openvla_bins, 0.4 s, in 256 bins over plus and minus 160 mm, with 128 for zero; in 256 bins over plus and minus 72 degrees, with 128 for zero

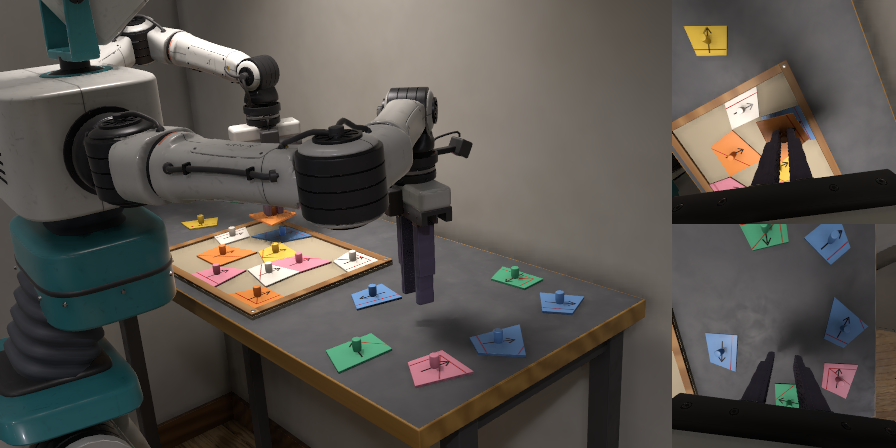R 117 94 1106, 7 94 33, 38 28 -88, 32. L -122 -32 1495, 8 94 33, 94 -18 29, 12. Base. Camera 515, -8 -94 -33

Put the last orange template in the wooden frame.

185 141 89 129 129 128 64 169 148 97 129 137 132 0 128 128 128
